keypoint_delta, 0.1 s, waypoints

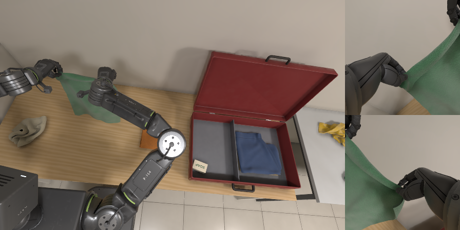R -211 663 491, -4 93 37, -10 -38 92, 0, tips 19 38 102, 21 52 106, 4 47 105, -11 42 103, -23 43 92. L -408 663 506, 8 93 37, -19 38 -91, 0, tips 14 -37 102, 14 -50 105, 3 -48 104, -11 -44 102, -23 -45 92. Base. Camera 1965, 11 89 45, 99 -12 0

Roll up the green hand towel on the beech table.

R500500499500501502500501502t499522487i495478491m500493497r500501500l500501500 L500500500500500500500501500t503478487i503519492m500506497r500499500l500500500 B500500500
